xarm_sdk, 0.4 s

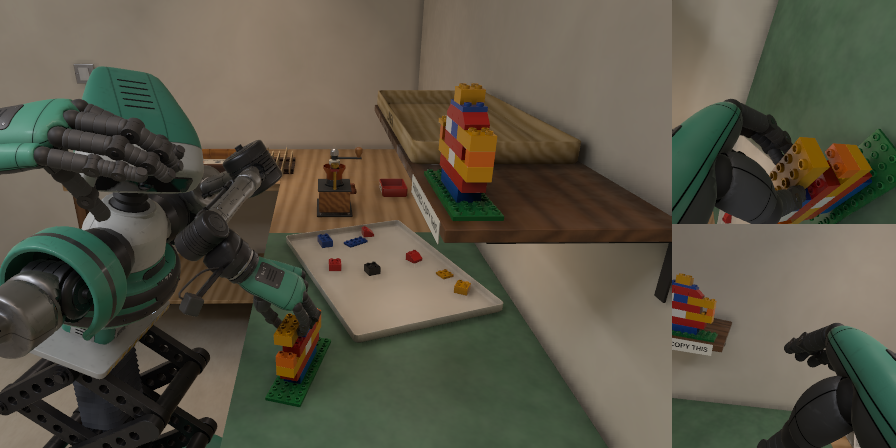R 404 -441 464, 58 42 -70, 80 -12 59, 96, tips 15 -12 123, 21 106 124, 4 106 125, -13 107 122, -28 104 102. L 473 -161 131, 4 44 -90, -100 7 -1, 25, tips 15 -26 124, 23 -66 125, 7 -66 125, -10 -42 56, -22 -42 51. Base. Camera 683 -865 621, -17 91 -39, 98 19 1
right.set_servo_cartesian([403.7, -441.0, 464.1, 140.2, -23.9, 99.9])
right.set_gripper_position(850)
right.move_thumb(14.9, -12.0, 123.1)
right.move_index(21.1, 105.7, 124.2)
right.move_middle(4.0, 106.4, 125.3)
right.move_ring(-12.5, 106.7, 121.6)
right.move_little(-28.2, 104.4, 102.2)
left.set_servo_cartesian([472.6, -161.2, 130.9, -179.2, 26.0, -93.8])
left.set_gripper_position(226)
left.move_thumb(15.3, -25.7, 123.9)
left.move_index(23.2, -66.2, 125.2)
left.move_middle(7.4, -66.1, 124.9)
left.move_ring(-9.9, -42.4, 56.0)
left.move_little(-21.9, -41.6, 50.8)
base.move(0.0, 0.0, 0.0)

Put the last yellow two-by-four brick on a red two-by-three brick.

right.set_servo_cartesian([403.9, -440.5, 464.1, 140.2, -23.8, 99.9])
right.move_index(21.1, 105.6, 124.2)
right.move_middle(3.9, 106.3, 125.3)
right.move_ring(-12.6, 106.7, 121.6)
left.set_servo_cartesian([473.2, -155.3, 108.7, -180.3, 25.1, -94.7])
left.set_gripper_position(93)
left.move_thumb(19.2, -58.6, 111.3)
left.move_index(21.2, -49.4, 119.9)
left.move_middle(5.1, -50.1, 117.8)
left.move_ring(-10.0, -42.6, 55.8)
left.move_little(-21.5, -41.6, 50.7)
